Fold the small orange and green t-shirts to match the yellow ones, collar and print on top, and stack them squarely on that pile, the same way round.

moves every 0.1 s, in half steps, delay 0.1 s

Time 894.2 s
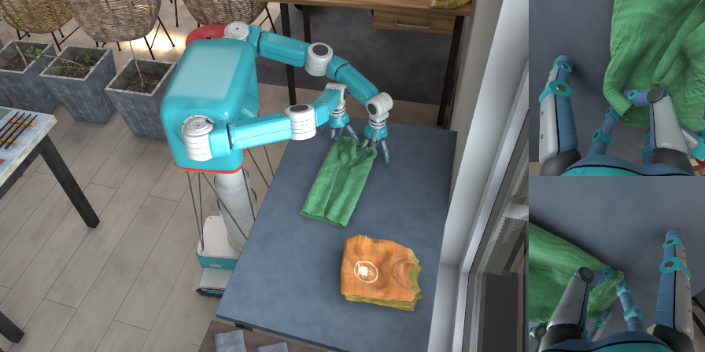C548 R532838596505600499560498580000t500488622i582500619m500501624r419500620e496761538 L563839580495600502413497450001t500520621i577500621m500506620r419500620e517770631

Ri498500501
Ri496500502r503500501
Rr501500500
Ri497500502 L500506502
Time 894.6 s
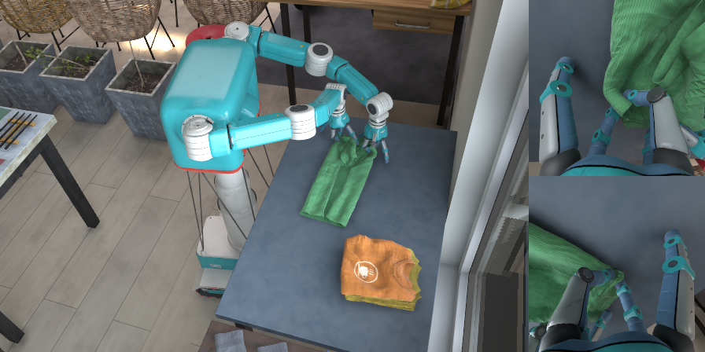C548 R532838596505600499560498580000t500488622i581500620m500501624r424500622e496761538 L563839580495600502413497450001t500520621i576500622m500506620r419500620e517770631

Ri497500501r501500500 L500504502
Rr501500500
R498506500i499500500
Ri498500501
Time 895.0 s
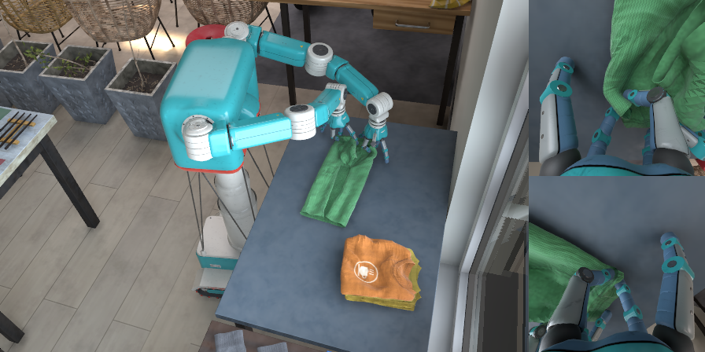C548 R532838596505600499560498580000t500488622i577500621m500501624r425500622e496761538 L563839580495600502413497450001t500520621i576500622m500506620r419500620e517770631

R498504498
hold
hold
R498498500 L500498502
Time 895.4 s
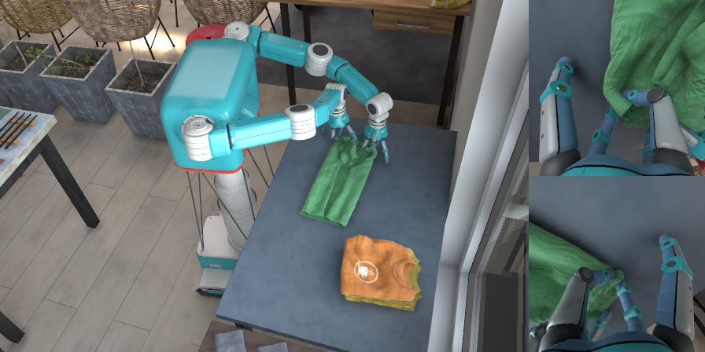C548 R532838596505600498560498580000t500488622i576500622m500501624r425500622e496761538 L563839580495600502413497450001t500520621i576500622m500506620r419500620e517770631

R498492500 L500492502
R498482502 L500480502
R498470502 L500468502
R498464502 L498460502
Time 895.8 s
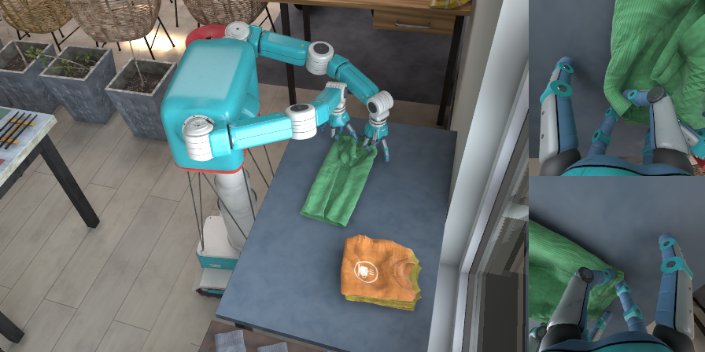C548 R532836597505600498560499580000t500488622i576500622m500501624r425500622e496760538 L563836581495600502413497450001t500520621i576500622m500506620r419500620e517769631

R500462502 L498458502
R500460502500500498500 L500456500
R498458500502500498500 L498456500
R496458498504500498500 L498458500
